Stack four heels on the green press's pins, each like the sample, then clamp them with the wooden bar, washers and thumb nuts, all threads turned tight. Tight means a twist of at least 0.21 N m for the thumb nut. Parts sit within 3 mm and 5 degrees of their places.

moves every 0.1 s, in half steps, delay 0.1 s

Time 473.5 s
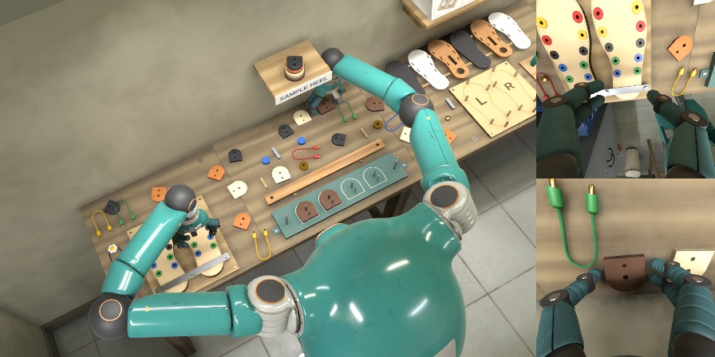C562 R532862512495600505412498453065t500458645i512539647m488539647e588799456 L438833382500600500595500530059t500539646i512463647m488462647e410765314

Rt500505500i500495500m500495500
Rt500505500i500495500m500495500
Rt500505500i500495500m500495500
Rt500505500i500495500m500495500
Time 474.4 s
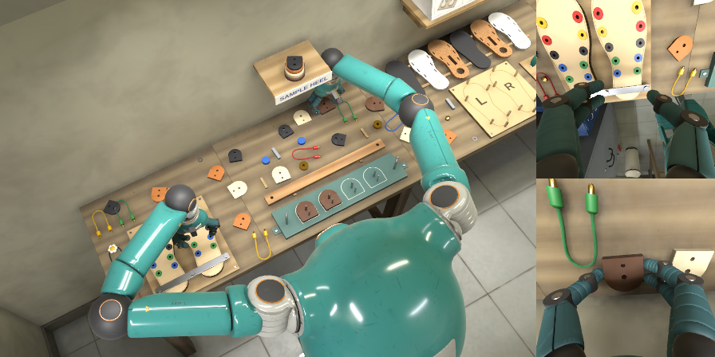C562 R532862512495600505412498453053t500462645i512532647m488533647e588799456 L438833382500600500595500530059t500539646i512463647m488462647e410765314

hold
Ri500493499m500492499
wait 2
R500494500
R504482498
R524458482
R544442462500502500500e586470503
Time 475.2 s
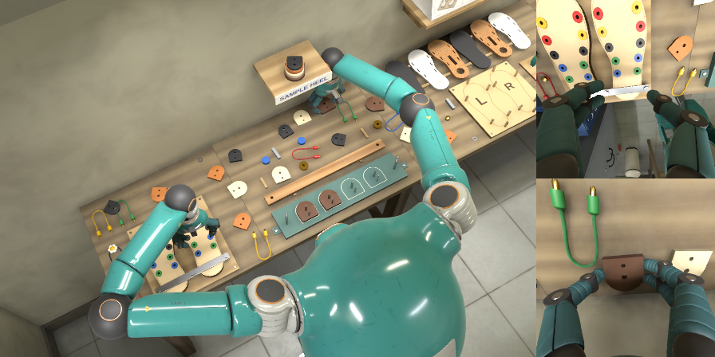C562 R533859511495600504412498453052t500463645i512532647m488532647e592797457 L438833383500600499595500530059t500539646i512463647m488462647e410765314

R560446436e609468497
R565456418500502500500e615472488 Le501494503
R562464400e610474478
R553466384499500502500e599472471
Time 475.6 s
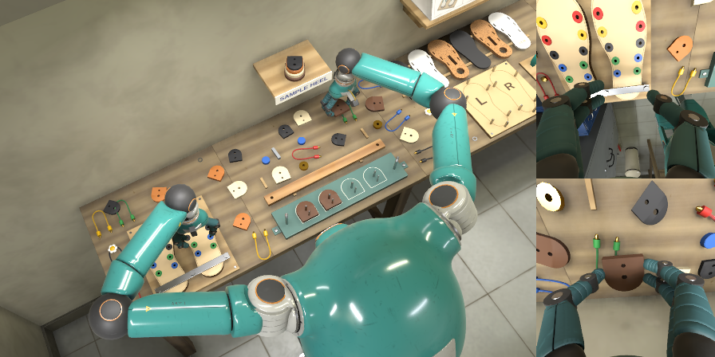C562 R546849496495600506411498454052t500463645i512532647m488532647e616791455 L438833383500600499595500530059t500539646i512463647m488462647e410764314

R541472374e583470471
R528480368497502501500
R515484367
R504486365
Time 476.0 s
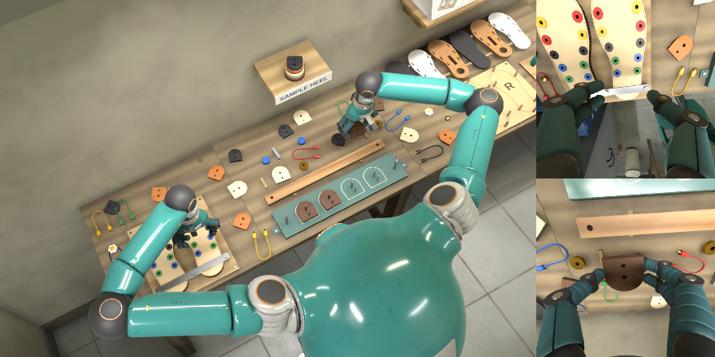C562 R554844468495600506411498455052t500463645i512532647m488532647e631785449 L438833382500600499595500530059t500539646i512463647m488462647e410764314

R491494363
R480502365499502502500
R476508389
R477514421
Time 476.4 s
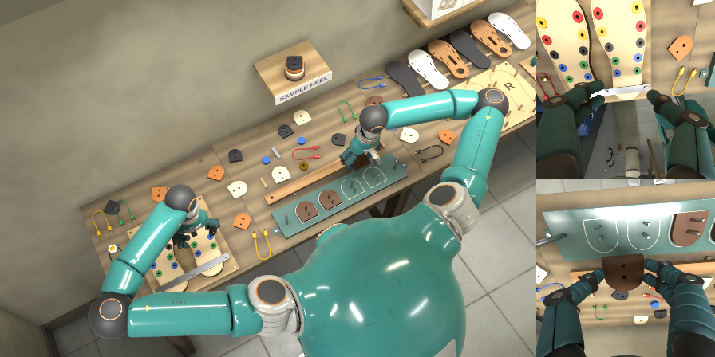C562 R552843439495600506411498455052t500463645i512532647m488532647e627788451 L438833382500600499595500530059t500539646i512463647m488462647e410764314

R484514454
R492512478
R497508493497500501500
Rt500511499i500490498
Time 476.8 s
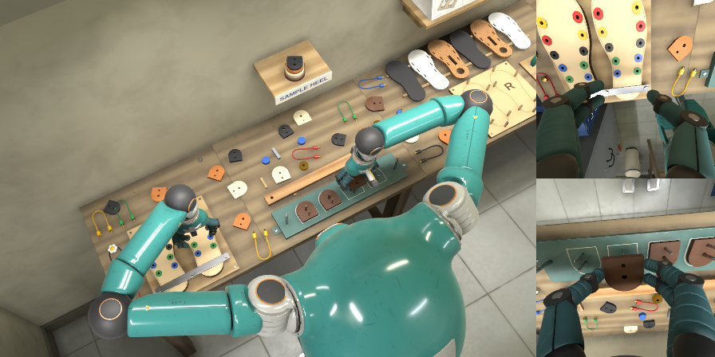C562 R549846431495600506411498455049t500464645i512533647m488529646e623792452 L438833383500600499595500530059t500539646i512463647m488462647e410764314

Ri500488498
hold
hold
R502502501502500501500
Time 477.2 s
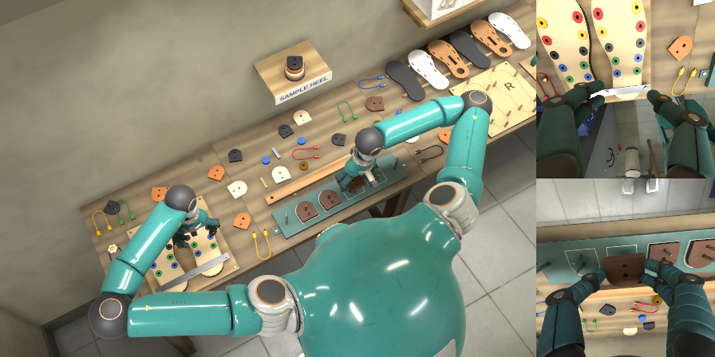C562 R549846431495600505411497455049t500465645i512533647m488529646e623792452 L438833383500600500595500530059t500539646i512463647m488462647e410764314

R502502501505500503500
R500502500506500506500
R489500495508492505500e489564495
R484500495508490505500e471648479
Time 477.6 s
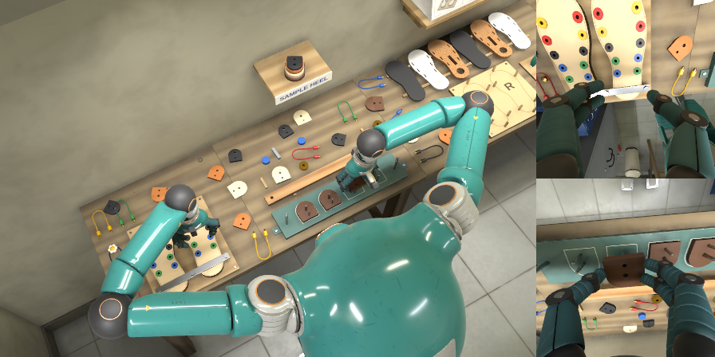C562 R549847431492599509411497454049t500465645i512532647m488529646e623797452 L438833383500600500595500530059t500539646i512463647m488462647e410764314

R502502504504504505500t500511498m500491498e475694446
R520504510501514503500e489642443
R516504505e497560467
Re497512493
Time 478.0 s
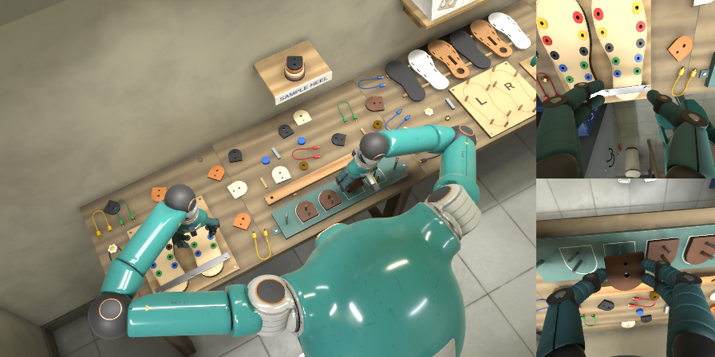C562 R550847431489599511411495455046t500466645i512529647m488530647e620825442 L438833383500600500595500530059t500539646i512463647m488462647e410764314

hold
hold
hold
R502502501492500502500e515486503
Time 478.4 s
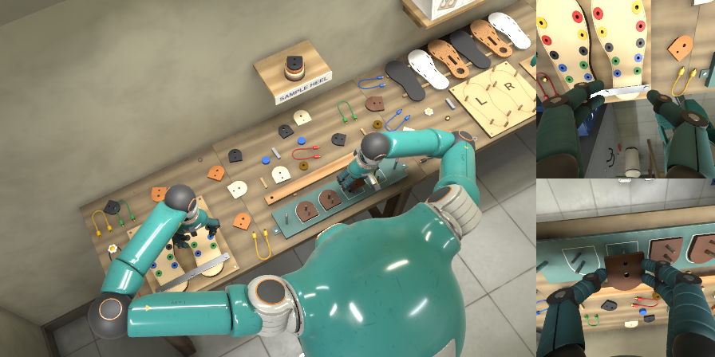C562 R549847431489599511411495455046t500466645i512529647m488530647e619825442 L438833383500600499595500530059t500539646i512463647m488462647e410764314

R502504504484500502500e528472504
R501504506480500501500e533466505
R500502507479498503500e531466503
R501504506483500504500e525474502
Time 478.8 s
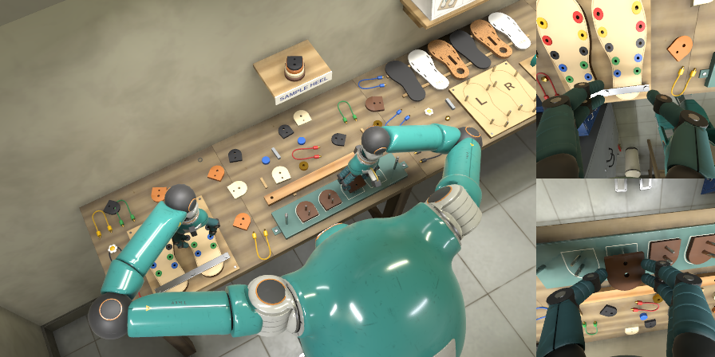C562 R550848432488599499411489456046t500466645i512529647m488530647e626818443 L438833383500600500595500530059t500539646i512463647m488462647e410764314

R501502503492500502500
R500500500497500501500e506490502
hold
hold
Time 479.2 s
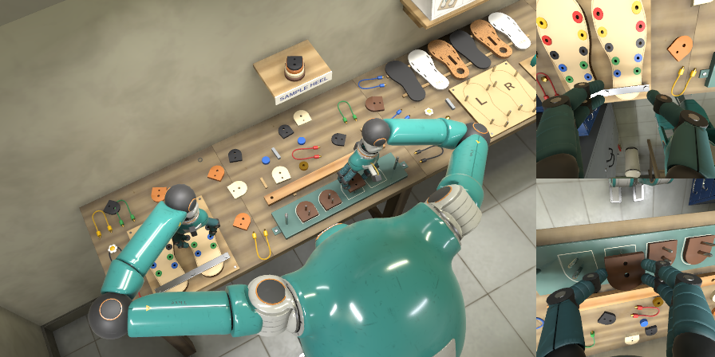C562 R550848432487599493411485457046t500466645i512529647m488530647e628816444 L438833383500600500595500530059t500539646i512463647m488462647e410764314

hold
hold
R500504500497500501500e504494500
R500506500e509488501
R502506501e509486501
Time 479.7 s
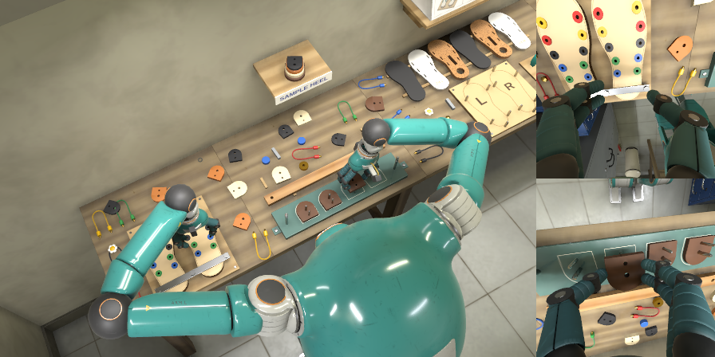C562 R550849432487599492411484458046t500466645i512529647m488530647e629815444 L438833383500600499595500530059t500539646i512463647m488462647e410764314

R502506501e508486503
R500506500e504492500
R500506500e503500499
R501512498
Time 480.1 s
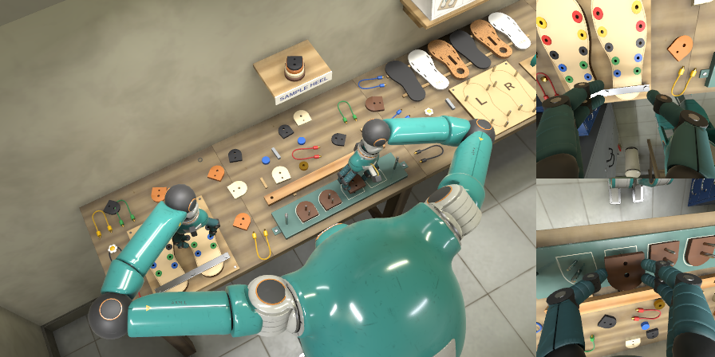C562 R550850432486599492411484458046t500466645i512529647m488530647e630813444 L438833383500600500595500530059t500539646i512463647m488462647e410764314

R501516498
R500518500
R500524500
R500528500
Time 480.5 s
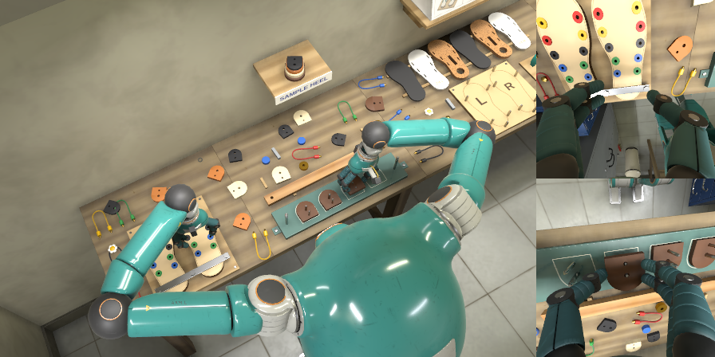C562 R550854432486599492411484458046t500466645i512529647m488530647e630815443 L438833383500600500595500530059t500539646i512463647m488462647e410764314

R500528500t500508499i500494499m500493499
R500518500t500503500i500498500m500498500
R500508500t500499500i500501500m500501500
Rt500497500i500502500m500502500
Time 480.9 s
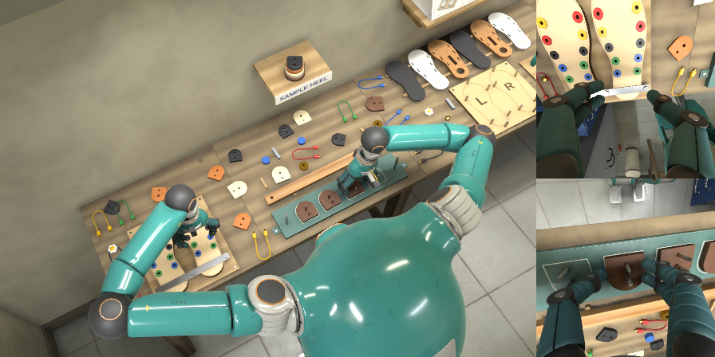C562 R550858432486599492411484458047t500466645i512530647m488531647e631817442 L438833382500600500595500530059t500539646i512463647m488462647e410764314

Rt500496500i500503500m500503500
Rt500494500i500505500m500505500
Rt500491501i500508500m500507500
Rt500490501
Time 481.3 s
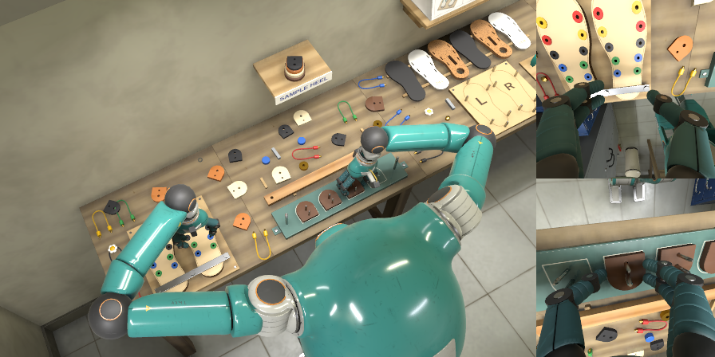C562 R550858432487599492411485458052t500465645i512533647m488534647e631817442 L438833382500600499595500530059t500539646i512463647m488462647e410764314

Rt500490501
R503504499t500490501
R503500499t500491500
R503488499t500491500
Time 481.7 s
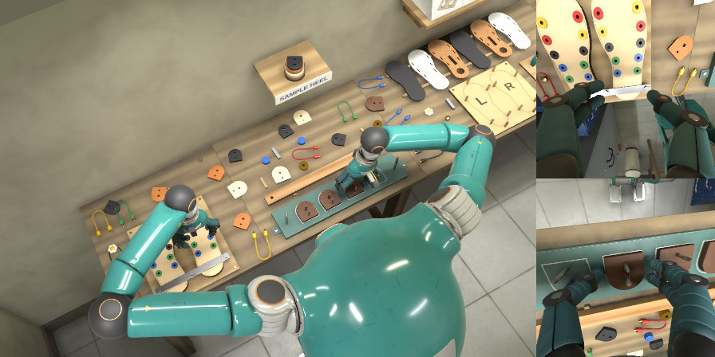C562 R550858432487599493411485457061t500460645i512538647m488538647e631817442 L438833382500600499595500530059t500539646i512463647m488462647e410764314

R504464505t500490500i500504500m500504500
R508428517499504502500t500499500
R517424544498508499500t500504500
R534460584499512494500t500506500
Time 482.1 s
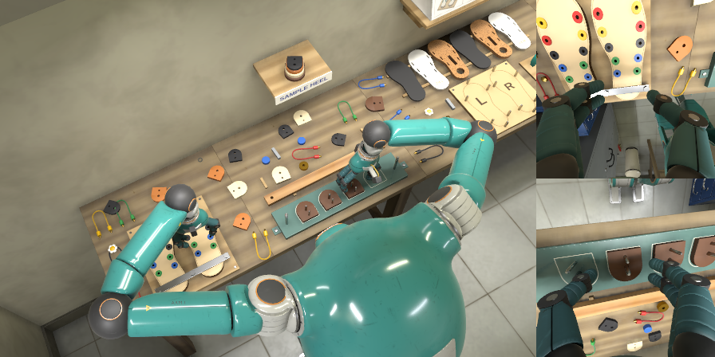C562 R551847435486599492410484459073t500451646i512541647m488541647e632809444 L438833383500600500595500530059t500539646i512463647m488462647e410764314

R543494614500514493500
R546508625502516494500
R543510625504516493500
R541512624505514492500
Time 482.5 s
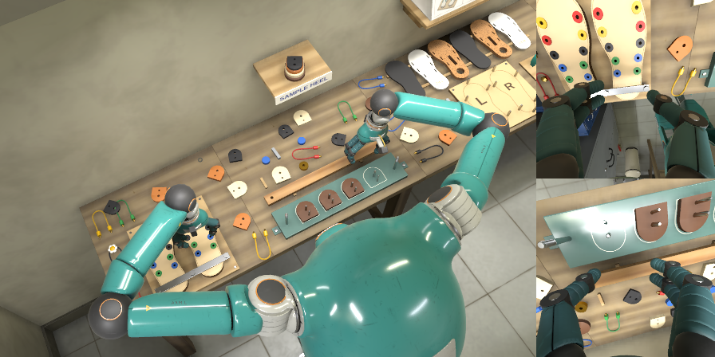C562 R560845459489599494405488470069t500456646i512542647m488542647e637804443 L439833383500600499595500530059t500539646i512463647m488462647e410764314

R537512626504514491500
R533510629503516492500
R530510627505516492500
R527510627505514492500
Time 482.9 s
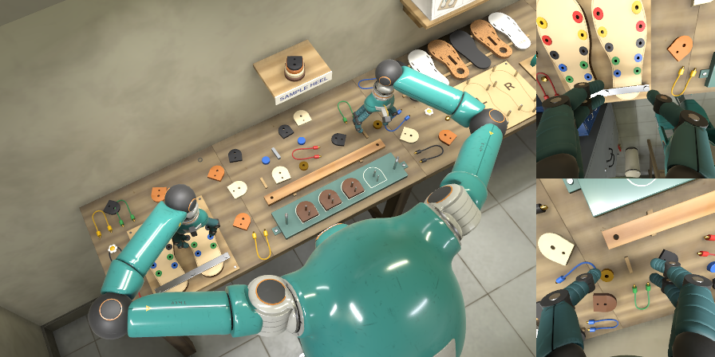C562 R569847487494600496402493481069t500456646i512542647m488542647e631802447 L438833383500600499595500530059t500539646i512463647m488462647e410764314

R522512614505514492500
R513518590504514493500
R507522559505510496500
R502520530504506498500
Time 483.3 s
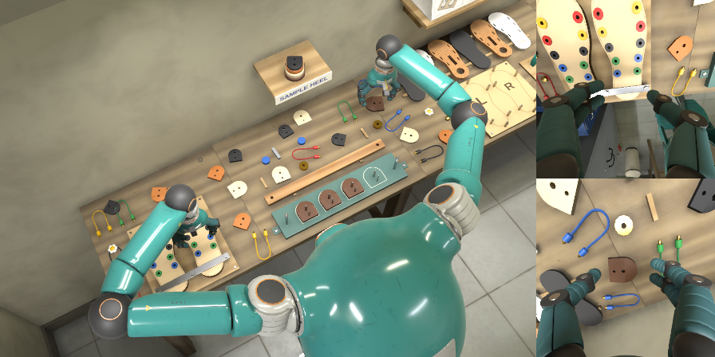C562 R573850509498600498400498491069t500456646i512542647m488542647e619802452 L438833383500600499595500530059t500539646i512463647m488462647e410764314

R501514510
R498506503
R497502501501500498500
hold
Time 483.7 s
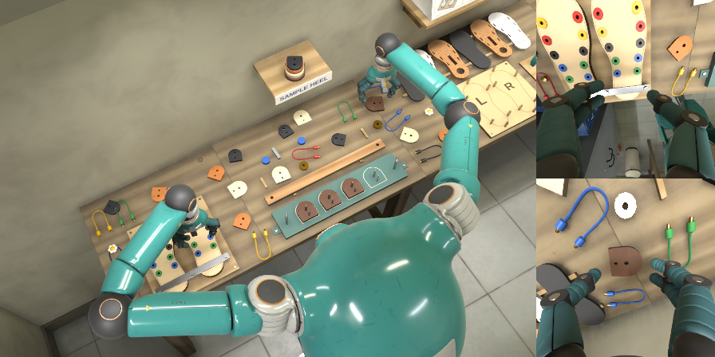C562 R573852512499600500400499493069t500456646i512542647m488542647e618803452 L438833383500600500595500530059t500539646i512463647m488462647e410764314

hold
hold
R500508500
R500520500502502501500
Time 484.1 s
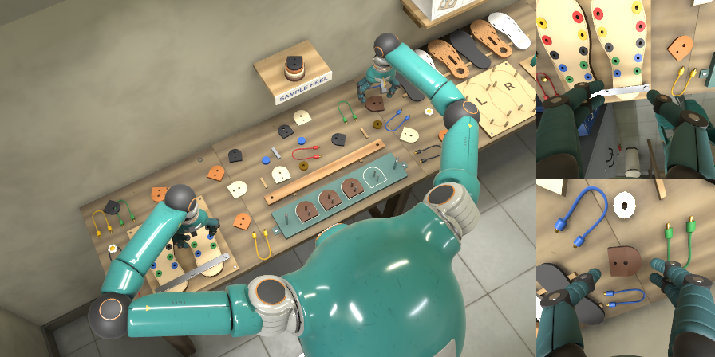C562 R573853512499600500400499493069t500456646i512542647m488542647e618803452 L438833383500600500595500530059t500539646i512463647m488462647e410764314

R500530500
R500532500
R500530500
R500526500
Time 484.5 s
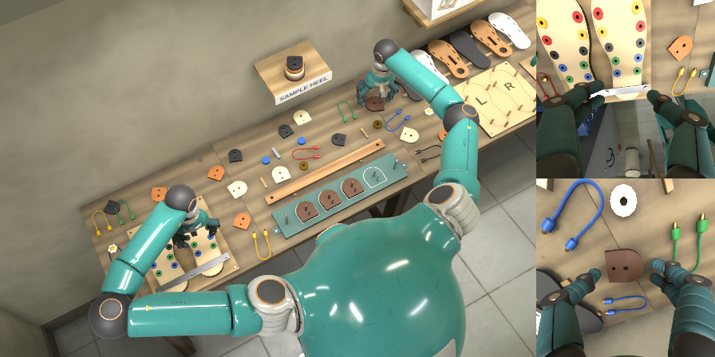C562 R573859512499600501400499494069t500456646i512542647m488542647e618806451 L438833383500600499595500530059t500539646i512463647m488462647e410764314

R500518500
R500510500t500504500i500496500m500496500
R500506500t500505500i500495500m500495500
Rt500505500
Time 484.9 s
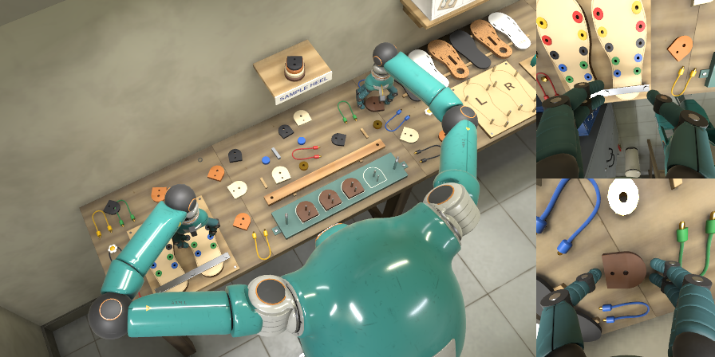C562 R573862512499600501400499494064t500459646i512540647m488540647e618807451 L438833383500600499595500530059t500539646i512463647m488462647e410764314

Rt500505500i500495500m500495500
Rt500505500i500495500m500495500
Rt500505500i500495500m500495500
Rt500501500i500495500m500495500
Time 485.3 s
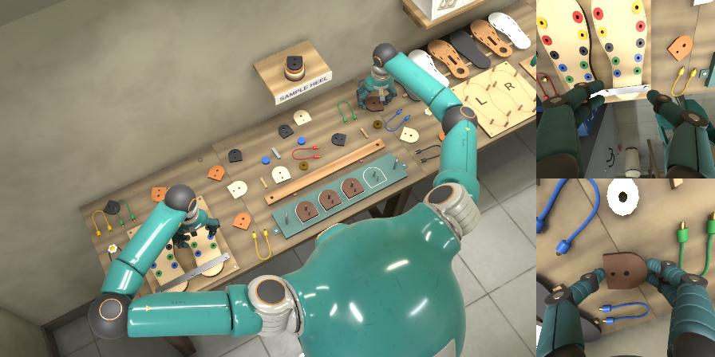C562 R573862512499600501400499494055t500463646i512535647m488535647e618807451 L438833382500600499595500530059t500539646i512463647m488462647e410764314

R500502500t500502499i500498499m500498499
Rt500506499i500496499m500496499
R500498500t500511498i500494499m500494499
R500490500t500512498i500493499m500493499
R497474491500508500500i500492499m500492499
R494456472500520500500m500491499
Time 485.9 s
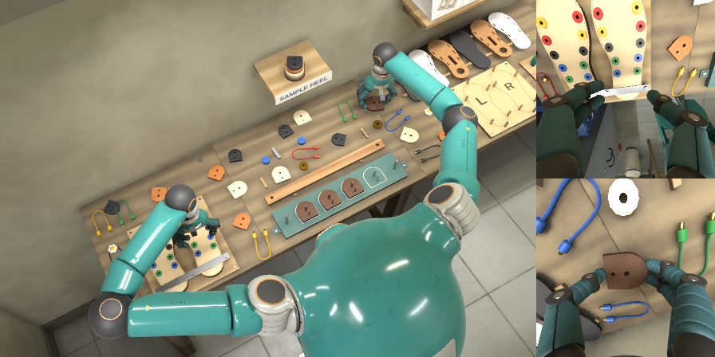C562 R573860511499600501400499496053t500465645i512535646m488535647e618806451 L438833383500600499595500530059t500539646i512463647m488462647e410764314

R493450445500532500500
R489458417500542500500
R486468396500546500500
R486474389500548500500
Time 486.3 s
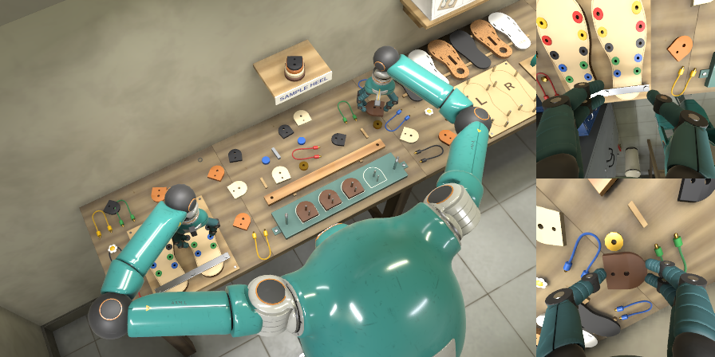C562 R571851494500600502403499525053t500465645i512534646m488534647e628806447 L438833383500600499595500530059t500539646i512463647m488462647e410764314

R486476386500548500500e549482479
R487478384499546502500e544470483
R489480384499546502500e534480484
R489482384499546502500e525490487
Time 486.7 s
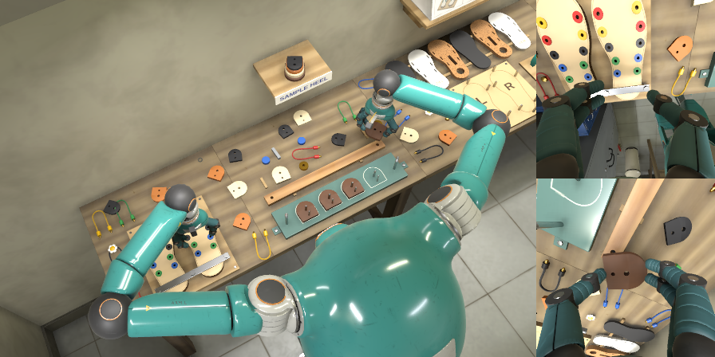C562 R568846469500600503418499557053t500465645i512534646m488534647e638802443 L438833382500600500595500530059t500539646i512463647m488462647e410764314

R490486386499548502500e519476493
R493494389496550502500e512480496
R495504409496544502500e505496496
R497518438497534501500
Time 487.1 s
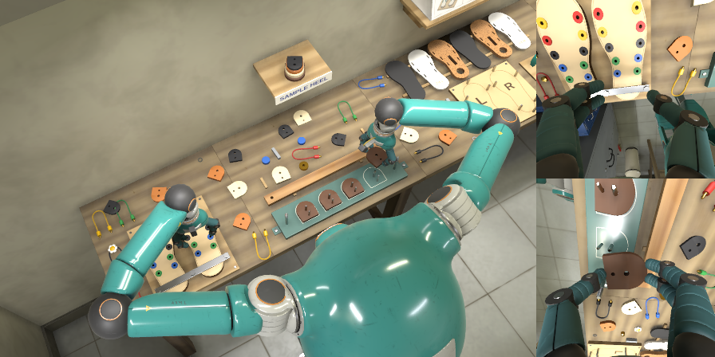C562 R567845446501600503442498582053t500465645i512534646m488534647e641799442 L438833382500600499595500530059t500539646i512463647m488462647e410765314

R497520467499524502500
R499516487499512502500
R499508497499504502500
hold
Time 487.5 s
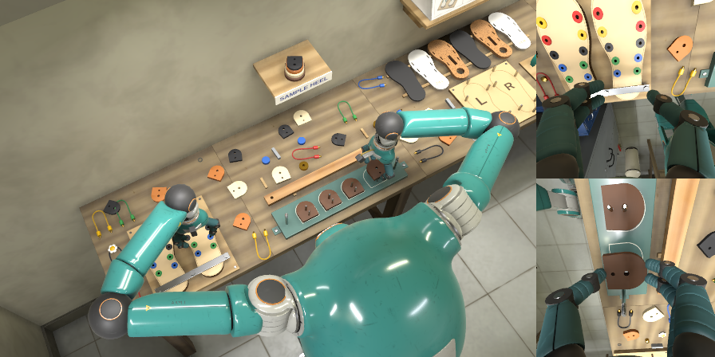C562 R567849442500600502452498588053t500465645i512534646m488534647e641801441 L438833383500600499595500530059t500539646i512463647m488462647e410764314

hold
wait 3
R497506501
R494510501499502497500
R497508501
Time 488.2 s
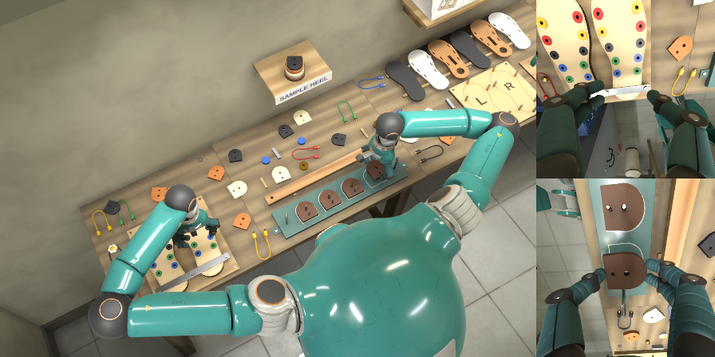C562 R566850442500600502452498588053t500465645i512534646m488534647e640802441 L438833383500600500595500530059t500539646i512463647m488462647e410764314

R500506500
R502506501
R500508500
R500512500
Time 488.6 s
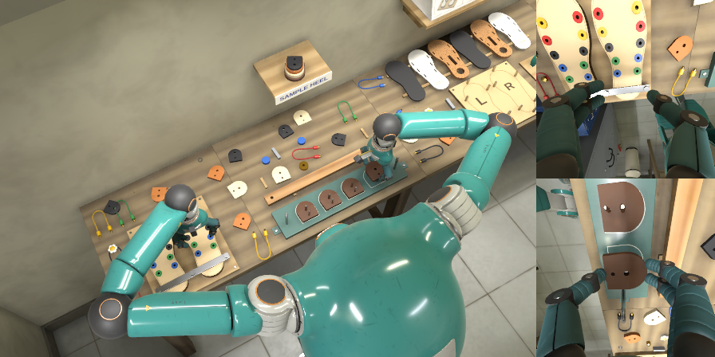C562 R566851442501600502453499588053t500465645i512534646m488534647e640803441 L438833382500600499595500530059t500539646i512463647m488462647e410764314

R500516500
R500518500
R500522500
R500528500
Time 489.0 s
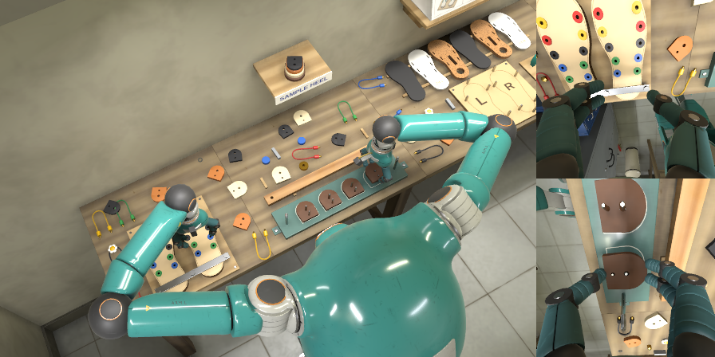C562 R566855442501600502453499588053t500465645i512534646m488534647e640805441 L438833383500600499595500530059t500539646i512463647m488462647e410764314

R500528500t500508499i500494499m500494499
R500518500t500503500i500498500m500498500
R500508500t500499500i500501500m500501500
Rt500498500i500502500m500502500
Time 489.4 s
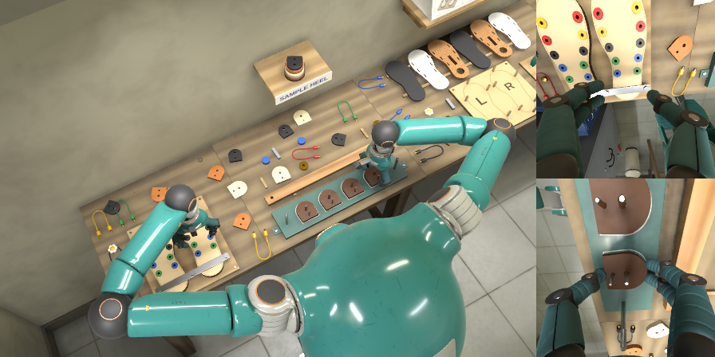C562 R566859442501600502453499588054t500464646i512535647m488535647e640807440 L438833383500600499595500530059t500539646i512463647m488462647e410764314

R500502500t500497500i500503500m500503500
Rt500497500i500503500m500503500
hold
R501500498
R501490498t500497500
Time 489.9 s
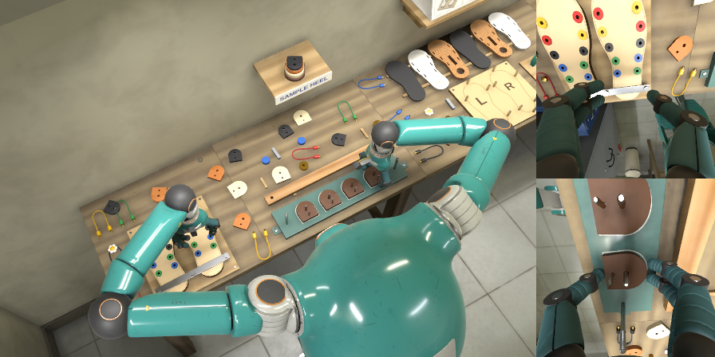C562 R566860442501600502453499588059t500462645i512538647m488538647e640807440 L438833383500600499595500530059t500539646i512463647m488462647e410764314

R500474500t500497500i500501500m500501500
R500440504502504501500t500499500
R505412510500512500500i500501500
R524414537500530500500
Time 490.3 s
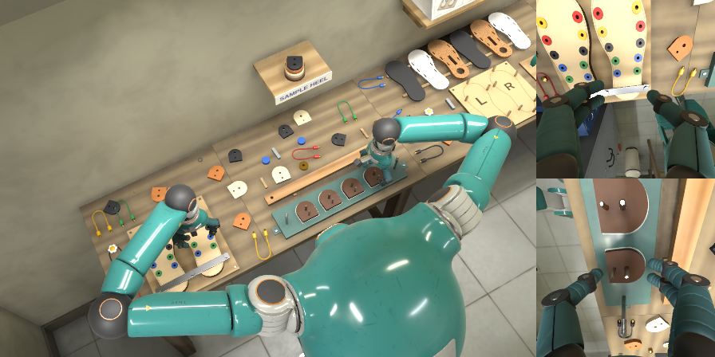C562 R566850443501600503455498589063t500459645i512539647m488539647e640801442 L438833383500600499595500530059t500539646i512463647m488462647e410764314

R543434566500546500500
R558462580500552500500
R566484586500552500500
R571500589500552500500
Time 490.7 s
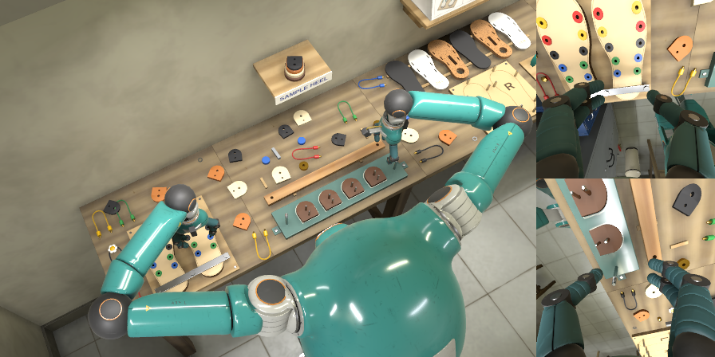C562 R576838457501600502487498599063t500459645i512539647m488539647e649789437 L438833383500600500595500530059t500539646i512463647m488462647e410764314

R572514587500552500500
R574532581500550500500
R569546571501546498500
R548552548503536499500
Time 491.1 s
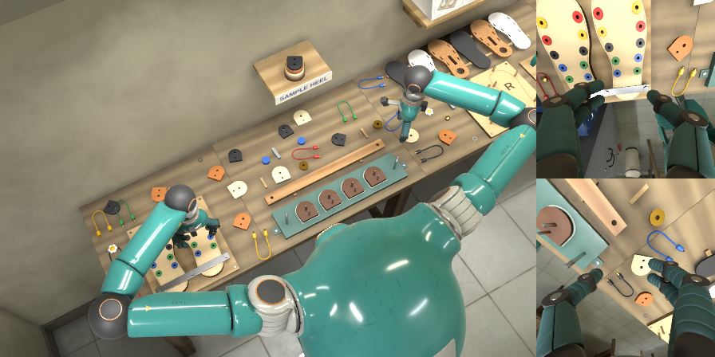C562 R592842475501600501526499597063t500459645i512539647m488539647e653786432 L438833383500600500595500530059t500539646i512463647m488462647e410764314

R527552525503526499500
R511538509501514498500
R503522502
R500508500
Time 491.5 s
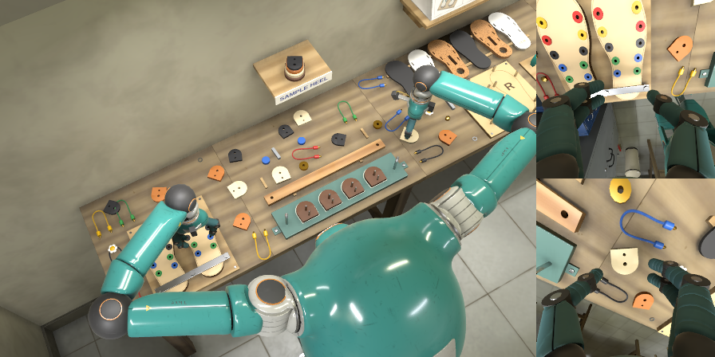C562 R597851480502600501542498591063t500459645i512539647m488539647e654789432 L438833382500600499595500530059t500539646i512463647m488462647e410764314

R498504499500500500500
hold
R500500500
hold
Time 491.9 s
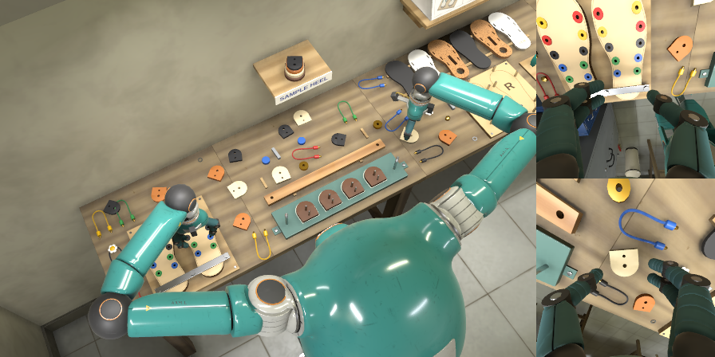C562 R597852480502600501542498591063t500459645i512539647m488539647e654790432 L438833383500600499595500530059t500539646i512463647m488462647e410764314

hold
R498508499502502501500
R498520499
R500530500
R500534500
